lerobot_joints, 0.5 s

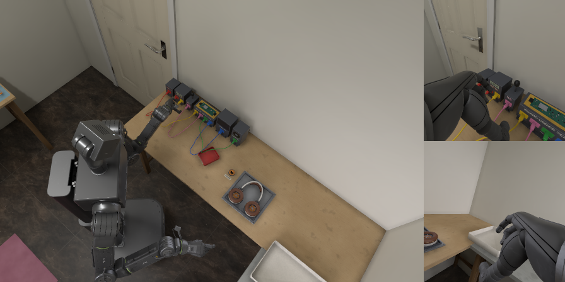R joints -17 28 1 130 -2 -42 58, 478 -269 204, 62 24 -75, 76 -42 50, 41, tips 13 3 98, 13 76 99, 5 37 62, -8 34 55, -18 33 50. L joints 0 0 40 128 -20 -78 77, 377 518 203, 64 19 -74, 29 -96 0, 40, tips 13 -3 98, 13 -76 99, 6 -37 62, -8 -33 56, -18 -32 50. Torso joints 819. Base. Camera 376 -511 1700, 10 46 -88, 99 -9 7
{"right_j1.pos": -17.2, "right_j2.pos": 27.9, "right_j3.pos": 1.4, "right_j4.pos": 130.1, "right_j5.pos": -2.4, "right_j6.pos": -41.9, "right_j7.pos": 58.3, "right_grip.pos": 50, "right_thumb_x.pos": 12.6, "right_thumb_y.pos": 3.2, "right_thumb_z.pos": 97.6, "right_index_x.pos": 12.7, "right_index_y.pos": 76.1, "right_index_z.pos": 98.7, "right_middle_x.pos": 5.4, "right_middle_y.pos": 36.7, "right_middle_z.pos": 62.3, "right_ring_x.pos": -8.1, "right_ring_y.pos": 34.3, "right_ring_z.pos": 55.3, "right_little_x.pos": -18.3, "right_little_y.pos": 32.6, "right_little_z.pos": 50.1, "left_j1.pos": -0.5, "left_j2.pos": 0.4, "left_j3.pos": 39.6, "left_j4.pos": 127.6, "left_j5.pos": -20.4, "left_j6.pos": -77.8, "left_j7.pos": 77.4, "left_grip.pos": 50, "left_thumb_x.pos": 12.6, "left_thumb_y.pos": -3.4, "left_thumb_z.pos": 97.6, "left_index_x.pos": 12.7, "left_index_y.pos": -75.7, "left_index_z.pos": 98.7, "left_middle_x.pos": 5.5, "left_middle_y.pos": -37.0, "left_middle_z.pos": 62.5, "left_ring_x.pos": -8.2, "left_ring_y.pos": -33.4, "left_ring_z.pos": 55.6, "left_little_x.pos": -17.9, "left_little_y.pos": -32.4, "left_little_z.pos": 49.6, "t1.pos": 819.1, "forward.pos": 0.0, "left.pos": 0.0, "turn_left.pos": 0.0}

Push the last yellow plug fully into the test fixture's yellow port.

{"right_j1.pos": -17.2, "right_j2.pos": 27.9, "right_j3.pos": 1.4, "right_j4.pos": 130.1, "right_j5.pos": -2.4, "right_j6.pos": -41.9, "right_j7.pos": 58.3, "right_grip.pos": 50, "right_thumb_x.pos": 12.6, "right_thumb_y.pos": 3.2, "right_thumb_z.pos": 97.6, "right_index_x.pos": 12.7, "right_index_y.pos": 76.0, "right_index_z.pos": 98.8, "right_middle_x.pos": 5.4, "right_middle_y.pos": 36.9, "right_middle_z.pos": 62.0, "right_ring_x.pos": -8.1, "right_ring_y.pos": 34.4, "right_ring_z.pos": 54.4, "right_little_x.pos": -18.1, "right_little_y.pos": 32.9, "right_little_z.pos": 49.4, "left_j1.pos": -0.5, "left_j2.pos": 1.6, "left_j3.pos": 39.9, "left_j4.pos": 129.9, "left_j5.pos": -19.4, "left_j6.pos": -80.8, "left_j7.pos": 76.7, "left_grip.pos": 50, "left_thumb_x.pos": 12.6, "left_thumb_y.pos": -3.4, "left_thumb_z.pos": 97.7, "left_index_x.pos": 12.8, "left_index_y.pos": -75.7, "left_index_z.pos": 98.8, "left_middle_x.pos": 5.5, "left_middle_y.pos": -37.0, "left_middle_z.pos": 62.6, "left_ring_x.pos": -8.2, "left_ring_y.pos": -34.2, "left_ring_z.pos": 54.8, "left_little_x.pos": -17.3, "left_little_y.pos": -32.1, "left_little_z.pos": 49.2, "t1.pos": 819.0, "forward.pos": -0.1, "left.pos": 0.0, "turn_left.pos": 0.0}
